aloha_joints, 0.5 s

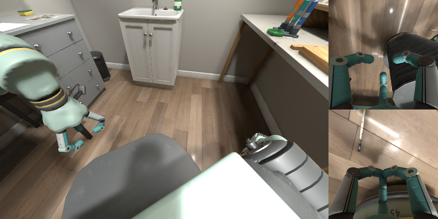R joints 13 52 -120 82 -13 -36 0, -3 -399 114, 0 1 -100, -73 68 0, 0, tips 0 -8 132, 7 3 133, -6 3 133. L joints 105 30 -87 122 -110 113 -35, 378 96 718, 0 0 -100, -1 -100 0, 46, tips 0 31 133, 27 -15 133, -27 -15 132. Torso joints 21. Base. Head -28 48. Camera 92 -39 1054, 59 -31 -74, -47 -88 0
[1.837, 0.530, -1.510, 2.125, -1.921, 1.974, -0.618, 0.32, 0.000, 0.031, 0.133, 0.027, -0.015, 0.133, -0.027, -0.015, 0.132, 0.221, 0.908, -2.097, 1.425, -0.234, -0.633, 0.008, 0.00, 0.000, -0.008, 0.132, 0.007, 0.003, 0.133, -0.006, 0.003, 0.133, 0.021, 0.000, 0.000, 0.000, -0.487, 0.837]

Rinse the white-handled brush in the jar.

[1.836, 0.534, -1.510, 2.127, -1.921, 1.973, -0.620, 0.32, 0.000, 0.031, 0.133, 0.026, -0.015, 0.133, -0.026, -0.015, 0.133, 0.222, 0.908, -2.098, 1.429, -0.228, -0.639, 0.006, 0.00, 0.000, -0.006, 0.131, 0.003, 0.000, 0.131, -0.004, 0.001, 0.131, 0.021, -0.008, -0.107, 0.146, -0.488, 0.838]
